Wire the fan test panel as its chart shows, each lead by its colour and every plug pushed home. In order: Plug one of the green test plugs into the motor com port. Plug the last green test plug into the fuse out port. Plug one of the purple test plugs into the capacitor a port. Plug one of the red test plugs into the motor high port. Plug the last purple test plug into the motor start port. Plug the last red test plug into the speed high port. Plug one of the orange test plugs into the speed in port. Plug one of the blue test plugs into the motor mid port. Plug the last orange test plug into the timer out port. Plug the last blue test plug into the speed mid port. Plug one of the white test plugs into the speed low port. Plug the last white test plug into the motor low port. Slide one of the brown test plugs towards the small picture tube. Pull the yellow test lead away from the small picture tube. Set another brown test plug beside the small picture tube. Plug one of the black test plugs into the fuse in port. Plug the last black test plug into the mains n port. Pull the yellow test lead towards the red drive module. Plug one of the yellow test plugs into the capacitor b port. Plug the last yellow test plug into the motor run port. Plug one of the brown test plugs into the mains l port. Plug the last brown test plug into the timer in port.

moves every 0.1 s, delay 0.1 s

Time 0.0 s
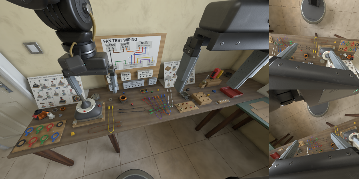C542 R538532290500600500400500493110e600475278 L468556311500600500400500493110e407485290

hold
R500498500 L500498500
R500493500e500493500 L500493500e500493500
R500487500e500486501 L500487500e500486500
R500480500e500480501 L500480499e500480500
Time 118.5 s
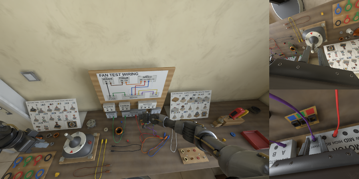C542 R521703380494580560400500491029e580625305 L383632294509598518409501541028e340556235

hold
R501494493e508498501
R501487485500501500471e515498498
R502480474499504501500
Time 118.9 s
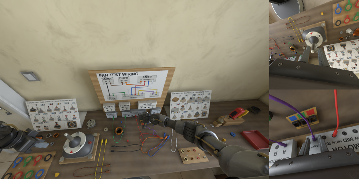C542 R522702378495580560400500491029e581624305 L383632293509598518409501541028e340555235

R502477465498509503500
R503482462498517505500
R502490464497524506500
R502499468496528507500
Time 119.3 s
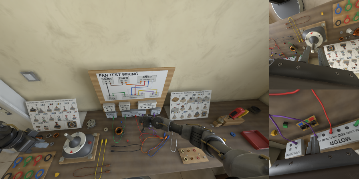C542 R522694365500581558400495508000e588627299 L383632294509598518409500541028e340556235

R503503473496529507500
R508507478496530506500
R511509481496530506500
R516512483496530505500
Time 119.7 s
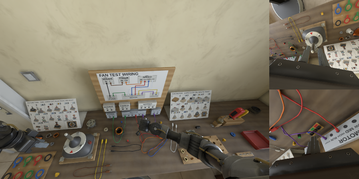C542 R525695354515585550413487548000e584635290 L383632293509598518409501541028e340556235

R518512485495529504500
R521511487494529502500
R522509487494529501500
R523507486495529499500
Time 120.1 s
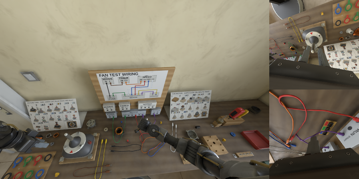C542 R531699349527589537437487576000e579640283 L383632294509598518409500541028e340556235

R523504485495529497500
R523502484495529495500
R522499484495528494500
R521499483496527493500
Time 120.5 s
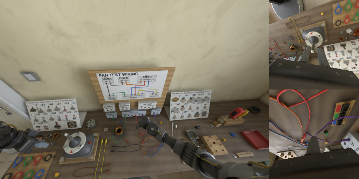C542 R541701342542590513477496597000e575641282 L383632294509598518409500541028e340556235

R520499483497526492500
R516501485498522491500
R513502488498517492500
R509504491499511494500
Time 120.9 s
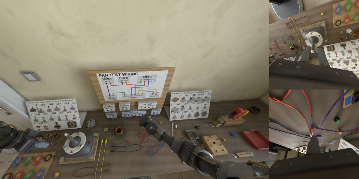C542 R549701335553584494511500599000e572641283 L383632294509598518409501541028e340556235

R506506494499507496500
R503506497500504498500
R501504499
hold
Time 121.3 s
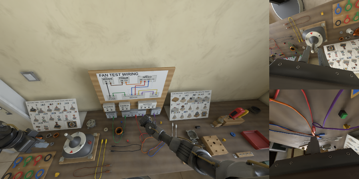C542 R551703333556582488521500598000e570640284 L383632294509598518409501541028e340556235

hold
hold
R505504500500501500500
R510510500500503500500
R512519501500505500500
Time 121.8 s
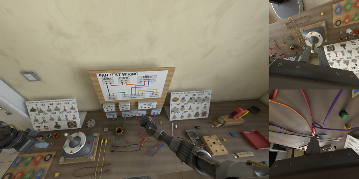C542 R552705333556582487522500598000e571640284 L383632294509598518409501541028e340556235

R509523502500505500517
R505516501
R502506501
hold
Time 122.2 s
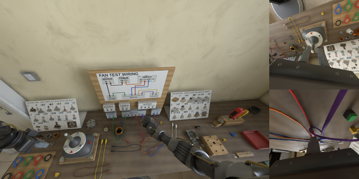C542 R555712333556582484527501596000e568641284 L383632293509598518409501541028e340556235

hold
hold
hold
hold
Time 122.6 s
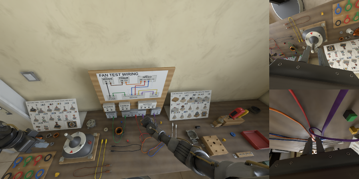C542 R555712334555582484527500596017e568641284 L383632294509598518409501541028e340556235

hold
hold
R500501500
R497506501
R494511502
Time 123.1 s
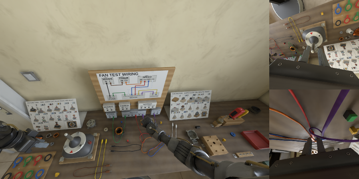C542 R555712334556582484527500596017e568641284 L383632294509598518409501541028e340556235

R494510501
R497505501
R499502500
hold
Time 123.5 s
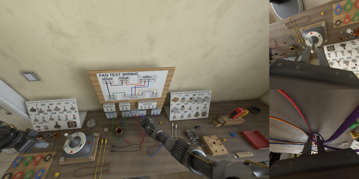C542 R554715334556581484527500596017e564640285 L383632294509598518409501541028e340556235

hold
R500501500500500500483
hold
hold
hold
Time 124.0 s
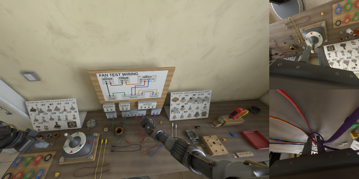C542 R553715334556581484527501596016e563640285 L383632294509598518409501541028e340556235

hold
hold
hold
hold
R501497501501497501500
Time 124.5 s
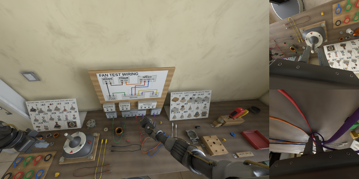C542 R553715334556581484527501596011e563640285 L383632294509598518409501541028e340556235

R501491501502492502500
R501484499503485503500
R501480497503480503500
R501479493504475503500
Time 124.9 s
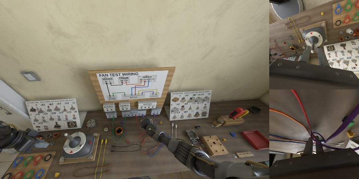C542 R553712334555583492516499599011e570641282 L383632293509598518409501541028e340556235

R499480491504473502500
R496479493505472501500e540495492
R493478497505472501500e535491499
R491476502506472500500
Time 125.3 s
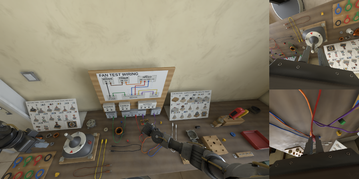C542 R552703332551584517479492598011e587640279 L383632294509598518409501541028e340556235

R489475507506473499500
R488474511507473498500
R487474513507473498500
R487475515508473497500
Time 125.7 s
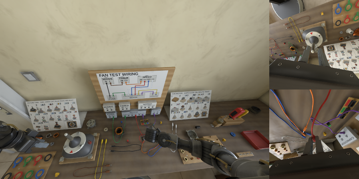C542 R548693334540581543444485581011e598633285 L383632294509598518409501541028e340556235

R486476517508474496500
R485477520509475495500
R484478522508475494500
R484478525508475492500
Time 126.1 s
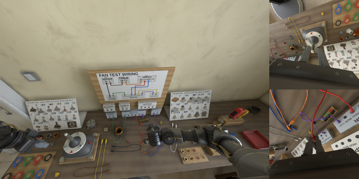C542 R542683340524573564417481553011e603620300 L383632294509598518409500541028e340556235

R483479527506475491500
R481483532501476491500
R480488535495478491500e503491504
R483492533490482493500e505510491
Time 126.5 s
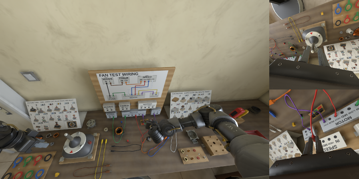C542 R535675352507565575402489519011e600603316 L383632293509598518409501541028e340556235

R487495529488487495500e497517490
R490497526487490496500e489518494
R490496525486492497500
R491494524486494498500
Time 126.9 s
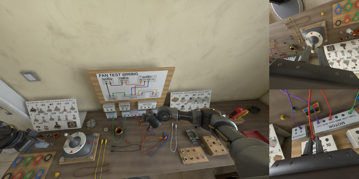C542 R529673364498576565400498499011e598608314 L383632294509598518409500541028e340556235

R494491519489496498500
R497491512494498499500
R499493506
R500496503
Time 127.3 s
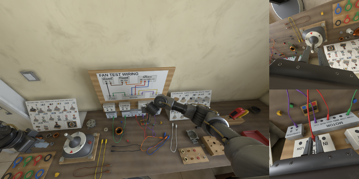C542 R527669372496585552400500492011e591606317 L383632293509598518409501541028e340555235

hold
hold
R500500500
hold
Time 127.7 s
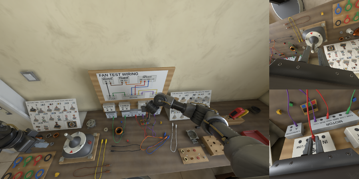C542 R526668373496585552400499492011e591606318 L383632294509598518409501541028e340556235

hold
R501502501498500499500
R500505502496499499500
R499510502495499499500
R499514503495499499500
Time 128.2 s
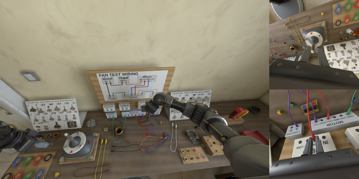C542 R527669373496587550400500492011e589605319 L383632294509598518409500541028e340556235

R499512504
R500507505
R500502506
R499500508
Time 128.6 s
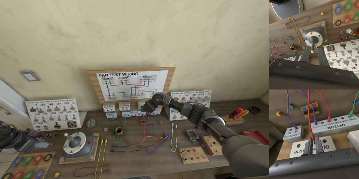C542 R526674375497589546400501491011e587606319 L383632293509598518409501541028e340555235

R498499510
R499500513
R499499518
R499499522
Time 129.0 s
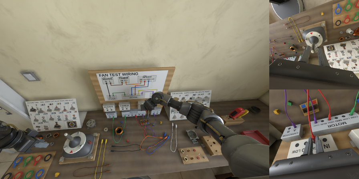C542 R526674378497589545400501491011e586605320 L383632294509598518409500541028e340556235

R499499520
hold
hold
hold
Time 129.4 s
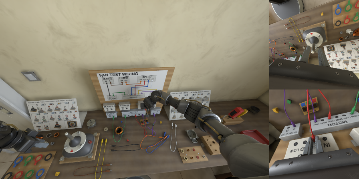C542 R526675382497590543400501490011e583604324 L383632294509598519409500541028e340556237

R500499508
R501499502
R501499499
R501500498502501501517
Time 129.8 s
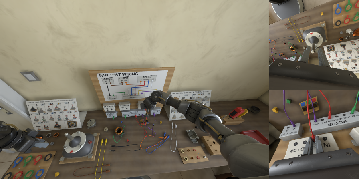C542 R526674381497590544400501491011e584605321 L383632294509598518409500541028e340556236

R500500498
R500499498501500500500
hold
R501500500
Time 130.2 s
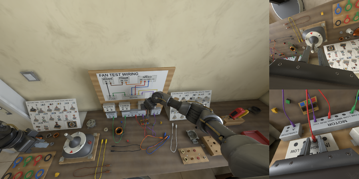C542 R526674380496589546400500492028e585605320 L383632294509598518409501541028e340556235

hold
hold
hold
hold
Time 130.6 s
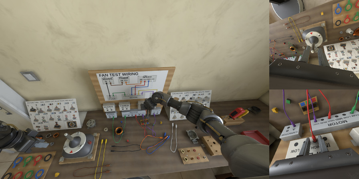C542 R526674379497589546400501491028e585605320 L383632293509598518409501541028e340556235

hold
R501494494e503497501
R503489487e507497500
R510487479503503500500e514502494
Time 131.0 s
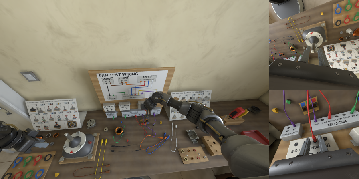C542 R526674379497589546400501492028e586605320 L383632293509598518409501541028e340556235

R518492474506507500500e519508488
R528507480510513500500e526514481
R535523490513517501500e531515477
R536532494514520503500e532510479
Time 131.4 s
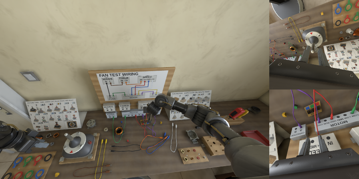C542 R533671371501585553400501501028e594608316 L383632294509598518409501541028e340556235

R532531492514522506500e526501487
R524526486513523510500e517499492
R518521480511524512500
R512515475508524514500
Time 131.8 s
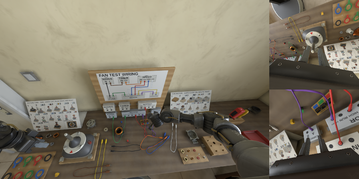C542 R544682367512575565404493526028e603610309 L383632293509598518409500541028e340556235

R508512471504524514500
R505510471500525513500
R504509472497525512500
R504509472494525510500
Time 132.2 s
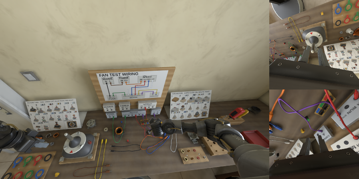C542 R549689356522573565425471559028e605617302 L383632294509598518409501541028e340556235

R505509474492525507500
R507509475491525503500
R508510477490525501500
R508510479489525499500
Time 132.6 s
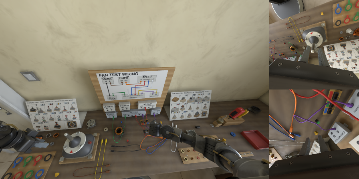C542 R551692345534582546454472584028e600633284 L383632294509598518409501541028e340556235

R509511479488525498500
R508511480489524495500
R508512481489522494500
R506511485491518493500
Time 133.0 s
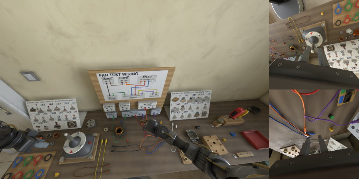C542 R555697336548586518486488598028e587641276 L383632294509598518409501541028e340556235

R505511487493515494500
R504510492495510495500
R503509495497506497500
R502506498498503499500
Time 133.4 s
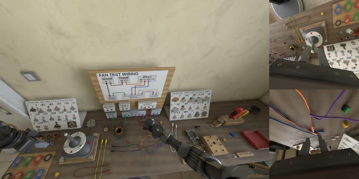C542 R557702330556582497507499600028e579642277 L383632293509598518409501541028e340556235

R501504499
hold
hold
hold
